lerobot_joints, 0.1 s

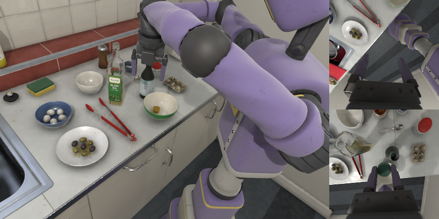R joints 17 93 -19 109 75 -79 -115, 308 -403 254, 21 -22 -95, -71 -70 1, 30. L joints 120 -15 -106 66 -54 82 155, 309 -135 337, -1 0 -100, -99 17 1, 68. Torso joints 548. Camera 334 401 706, -12 -72 -68, -99 4 14
{"right_j1.pos": 17.0, "right_j2.pos": 92.8, "right_j3.pos": -18.9, "right_j4.pos": 108.6, "right_j5.pos": 75.2, "right_j6.pos": -78.7, "right_j7.pos": -114.8, "right_grip.pos": 45, "left_j1.pos": 120.0, "left_j2.pos": -14.7, "left_j3.pos": -105.8, "left_j4.pos": 66.2, "left_j5.pos": -54.5, "left_j6.pos": 81.8, "left_j7.pos": 154.6, "left_grip.pos": 100, "t1.pos": 547.9}

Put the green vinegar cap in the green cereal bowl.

{"right_j1.pos": 12.4, "right_j2.pos": 91.7, "right_j3.pos": -19.4, "right_j4.pos": 116.2, "right_j5.pos": 70.9, "right_j6.pos": -77.8, "right_j7.pos": -102.9, "right_grip.pos": 37, "left_j1.pos": 120.1, "left_j2.pos": -14.7, "left_j3.pos": -105.8, "left_j4.pos": 66.3, "left_j5.pos": -54.4, "left_j6.pos": 81.7, "left_j7.pos": 154.7, "left_grip.pos": 100, "t1.pos": 547.8}
